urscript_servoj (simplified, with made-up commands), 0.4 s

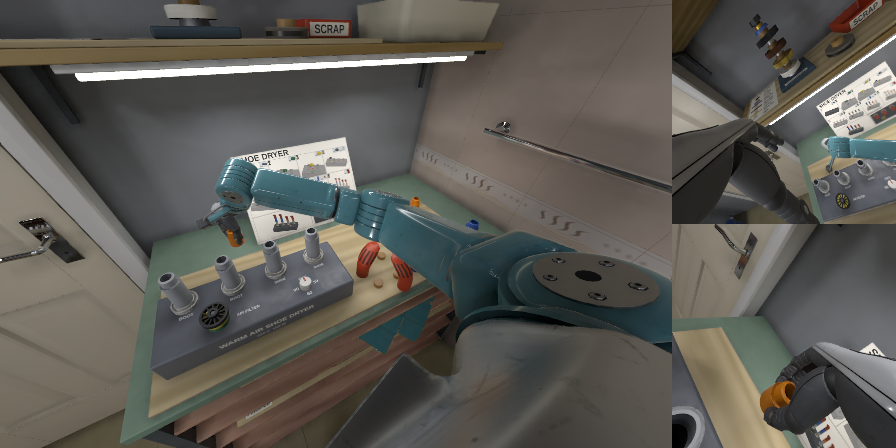R joints 72 27 -61 82 41 -76 43, 625 -146 156, 0 1 -100, 100 8 0, 31, tips 15 22 124, 21 68 125, 4 68 126. L joints 151 -15 -78 37 -85 108 -125, 402 -79 616, 0 0 -100, -100 0 0, 96, tips 15 12 123, 21 -106 124, 4 -106 125. Torso joints 347. Base. Camera 118 -57 563, 57 -51 -64, -67 -74 0
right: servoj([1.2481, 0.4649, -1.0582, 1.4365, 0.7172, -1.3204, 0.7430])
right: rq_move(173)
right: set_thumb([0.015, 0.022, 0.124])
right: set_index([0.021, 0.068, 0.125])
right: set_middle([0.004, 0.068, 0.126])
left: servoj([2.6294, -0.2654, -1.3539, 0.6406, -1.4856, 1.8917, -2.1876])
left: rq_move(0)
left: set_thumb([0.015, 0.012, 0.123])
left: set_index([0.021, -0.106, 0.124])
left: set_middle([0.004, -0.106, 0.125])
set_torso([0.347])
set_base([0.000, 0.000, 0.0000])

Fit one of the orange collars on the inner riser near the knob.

right: servoj([1.2646, 0.7524, -0.9599, 1.7962, 1.1014, -1.3458, 0.3884])
right: rq_move(213)
right: set_thumb([0.015, 0.035, 0.121])
right: set_index([0.021, 0.061, 0.123])
right: set_middle([0.004, 0.062, 0.124])
left: servoj([2.6279, -0.2631, -1.3543, 0.6450, -1.4858, 1.8913, -2.1858])
set_base([0.000, 0.000, 0.0001])
